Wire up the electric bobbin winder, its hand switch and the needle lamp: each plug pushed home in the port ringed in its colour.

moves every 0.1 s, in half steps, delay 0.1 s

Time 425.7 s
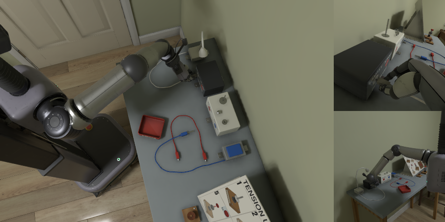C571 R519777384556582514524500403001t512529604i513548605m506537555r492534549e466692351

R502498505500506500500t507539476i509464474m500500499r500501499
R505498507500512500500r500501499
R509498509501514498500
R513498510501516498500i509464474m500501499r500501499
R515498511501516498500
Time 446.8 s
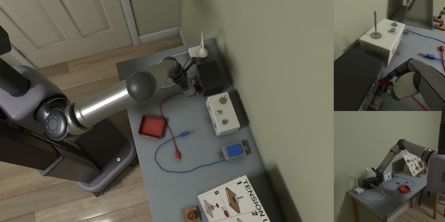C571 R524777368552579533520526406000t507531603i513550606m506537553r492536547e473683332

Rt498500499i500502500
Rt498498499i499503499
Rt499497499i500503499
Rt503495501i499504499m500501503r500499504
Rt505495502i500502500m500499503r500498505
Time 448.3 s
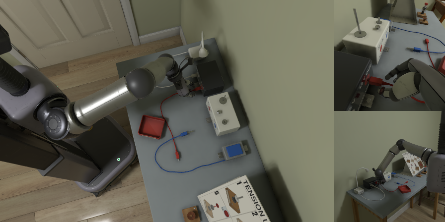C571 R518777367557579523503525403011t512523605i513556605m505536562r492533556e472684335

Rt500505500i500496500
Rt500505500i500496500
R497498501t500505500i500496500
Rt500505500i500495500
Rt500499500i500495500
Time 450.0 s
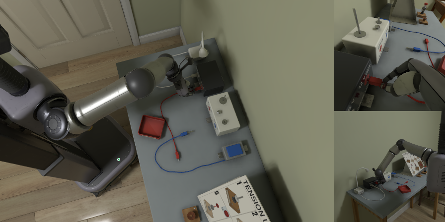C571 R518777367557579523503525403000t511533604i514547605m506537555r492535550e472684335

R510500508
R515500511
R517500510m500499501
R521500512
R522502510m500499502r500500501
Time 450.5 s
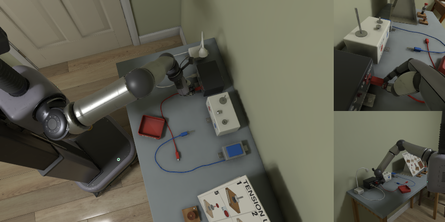C571 R519778368556580522503525403000t509536603i513548605m506537556r492535550e472685336

R522502510
Rr500500501
Rm500500501r500500501
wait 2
R519498511
R519496511
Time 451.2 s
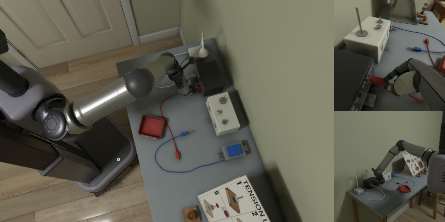C571 R519778368556580522503525403000t508537603i513550606m506536558r492535551e472685336

R519494511
R519494511
hold
hold
Rt505504499i502487496
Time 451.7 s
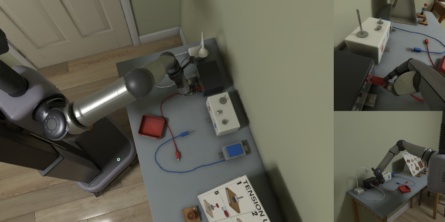C571 R519777368556580522503525403000t508538603i513551606m506537558r492535551e472685336

Rt505505498i502486495m500500499r500500499
hold
hold
R518498512
hold
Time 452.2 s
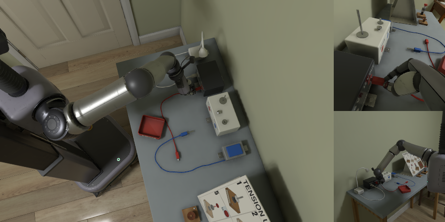C571 R519777368556580522502525403000t508538602i513551606m506537557r492535550e472685336

R519498515
R516500513t504503499i502489497m500500499
hold
hold
Rt504502500i502489497m500500501r500500501
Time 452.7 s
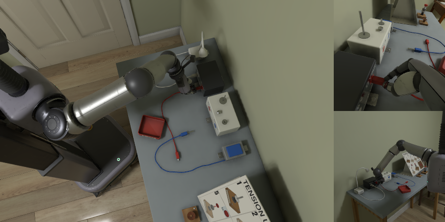C571 R520776369556580522503525403000t509538602i513551606m506537556r492535550e472685336

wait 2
R509502505
R504504497
R498504492
R494504490
R493502492
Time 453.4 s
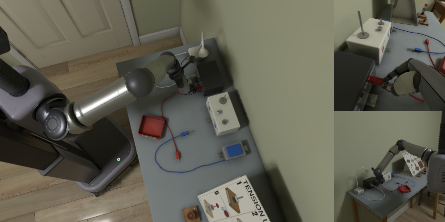C571 R520776368557579523503525403000t510536604i514548606m506537557r492535551e472684335

hold
hold
Rt502507498m500500501
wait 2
Rt501506498i500497499r500500501
Rt501499499i499503500m500500502r500499502
Rt501492500i499509501m500500503r500499503
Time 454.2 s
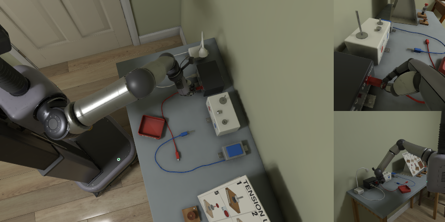C571 R519776367557579523504525403000t512533604i514544605m506537558r492535552e472683335

Rt501490500i499511501m500500502r500499503
Rt501490500m499500502
hold
Rt500498500m500500501
hold
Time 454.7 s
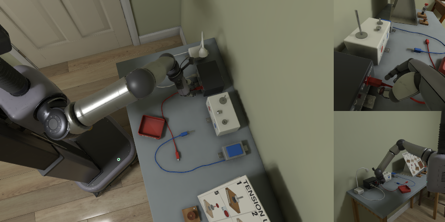C571 R519777367557579523503525403012t513522604i513555606m505537562r492533555e472684335

R494490499t500498501i500503500
R484478496t500498500
R468456491
R448432487
R445430488
R461450492
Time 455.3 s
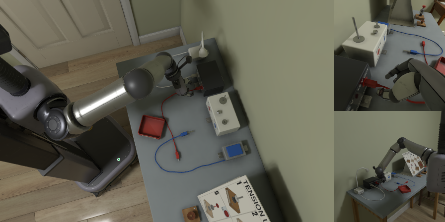C571 R514770366557579523504525403015t513520604i513558606m505537562r492533555e470676331

R480476495500500500500
R494492499
hold
hold
R487502461498498499500
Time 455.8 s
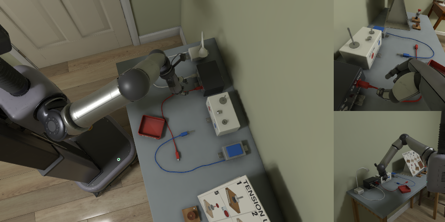C571 R511765365557579523504526403015t513520604i513558606m505537562r492533555e469673329

R478506421496496500500
R469510387493494501500
R466510376491494500500
R465510373491494500500
R465512375491494500500
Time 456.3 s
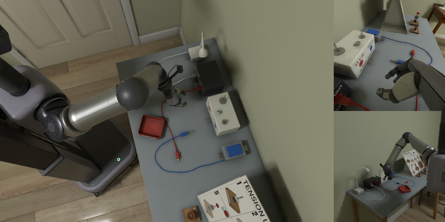C571 R507767350556580522507523403015t513520604i513558606m505537562r492533555e469670320

R466520380487488499500
R468528386480482498500
R471542397472474493500
R475548410467470493500
R481538439473474494500
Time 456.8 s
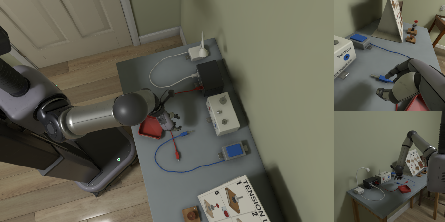C571 R501772326555581519516512402015t513520604i513558606m505537562r492533555e469668310

R488522468
hold
hold
hold
R499498502
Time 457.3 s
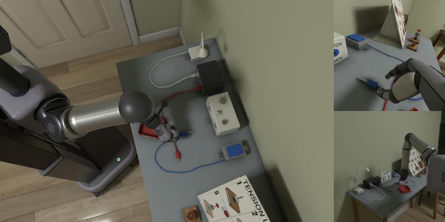C571 R498777318555582516528500404015t513520604i513558606m505537562r492533555e471672313

R508506502t500503500i500497499
R525520505500498500500t501507499i501492498m500500499r500501499
R534532505t500502500i500498500m499500500r500501500
R535536503500496500500t500504499i500496499m500500499r500500499
R526532503t500498501i499503501m500500501r500500501
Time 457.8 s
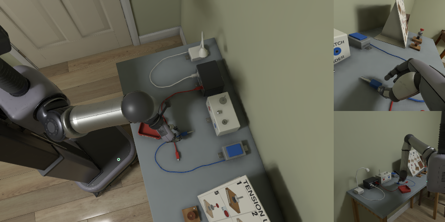C571 R502780318555582516528500404009t513524604i513554605m505537562r492534555e473675313

R517528503
R508520502r500500501
R503512502t500499500
hold
hold
